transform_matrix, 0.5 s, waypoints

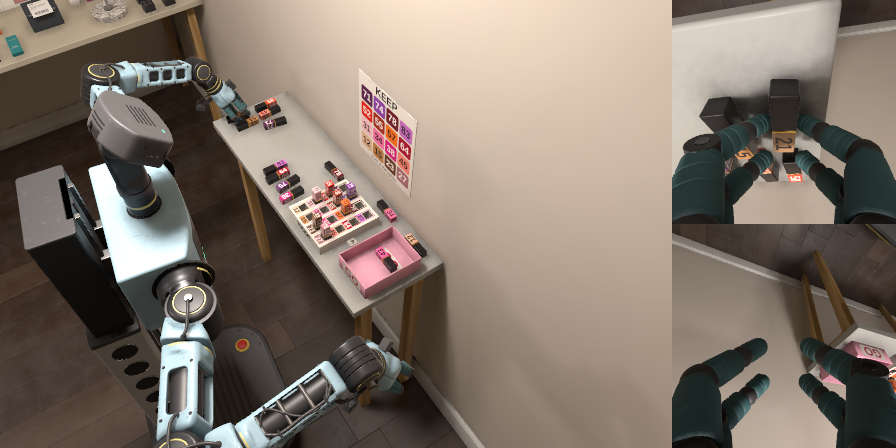R 373 -431 187, 41 22 -88, -48 88 0, 27, tips 19 -22 131, 19 21 131, -19 21 131, -19 -21 131. L 396 615 25, 45 -1 -89, 2 100 0, 20, tips 19 18 131, 19 -18 131, -19 -18 131, -19 19 131. Base. Camera 123 -836 1228, 23 58 -78, 91 -42 -4
right matrix: -0.777 -0.476 0.411 0.373 -0.421 0.879 0.222 -0.431 -0.467 0.000 -0.884 0.187; gripper: 0.027; thumb: 0.019 -0.022 0.131; index: 0.019 0.021 0.131; middle: -0.019 0.021 0.131; ring: -0.019 -0.021 0.131
left matrix: -0.892 0.018 0.452 0.396 0.014 1.000 -0.011 0.615 -0.452 -0.004 -0.892 0.025; gripper: 0.020; thumb: 0.019 0.018 0.131; index: 0.019 -0.018 0.131; middle: -0.019 -0.018 0.131; ring: -0.019 0.019 0.131
base: 0.000 0.000 0.000

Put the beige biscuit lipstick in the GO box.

right matrix: -0.777 -0.476 0.411 0.373 -0.420 0.879 0.224 -0.432 -0.468 0.001 -0.884 0.186; thumb: 0.019 -0.021 0.131; index: 0.019 0.022 0.132; middle: -0.019 0.022 0.132; ring: -0.019 -0.022 0.132
left matrix: -0.892 0.018 0.452 0.396 0.014 1.000 -0.012 0.614 -0.452 -0.004 -0.892 0.035; gripper: 0.002; thumb: 0.019 0.013 0.130; index: 0.019 -0.012 0.129; middle: -0.019 -0.011 0.130; ring: -0.019 0.014 0.130
